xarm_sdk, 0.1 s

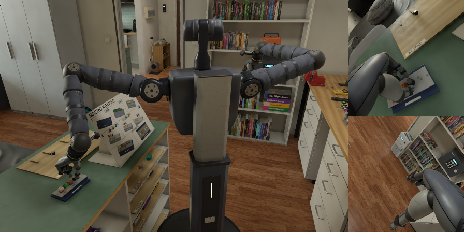R 460 -401 290, 0 0 -100, 100 0 0, 96, tips 15 -12 123, 21 106 124, 4 106 125, -13 107 122, -28 104 102. L -69 586 55, 0 -1 -100, -53 -85 1, 9, tips 15 -29 124, 15 -65 125, 6 -42 71, -10 -40 62, -21 -39 57. Base. Camera -983 264 714, 90 -12 -41, -14 -99 -2
right.set_servo_cartesian([460.4, -400.5, 289.8, -180.0, 0.0, 90.0])
right.set_gripper_position(850)
right.move_thumb(14.9, -12.0, 123.1)
right.move_index(21.1, 105.6, 124.2)
right.move_middle(3.9, 106.3, 125.3)
right.move_ring(-12.5, 106.7, 121.6)
right.move_little(-28.2, 104.4, 102.2)
left.set_servo_cartesian([-69.5, 586.0, 54.9, 179.5, -0.4, -32.0])
left.set_gripper_position(84)
left.move_thumb(15.4, -29.1, 124.0)
left.move_index(14.9, -65.1, 125.4)
left.move_middle(6.5, -42.1, 71.1)
left.move_ring(-9.7, -40.4, 62.3)
left.move_little(-21.3, -38.9, 56.6)
base.move(0.0, 0.0, 0.0)

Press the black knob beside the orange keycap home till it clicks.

right.set_servo_cartesian([460.4, -400.7, 289.7, -180.0, 0.0, 90.0])
left.set_servo_cartesian([-68.7, 586.3, 61.4, 180.1, -0.2, -32.0])
left.set_gripper_position(32)
left.move_thumb(14.9, -32.6, 124.0)
left.move_index(15.5, -60.6, 125.4)
left.move_middle(5.9, -42.9, 73.1)
left.move_ring(-9.7, -40.2, 65.9)
left.move_little(-21.3, -38.9, 59.3)
base.move(0.2, 0.0, 0.0)
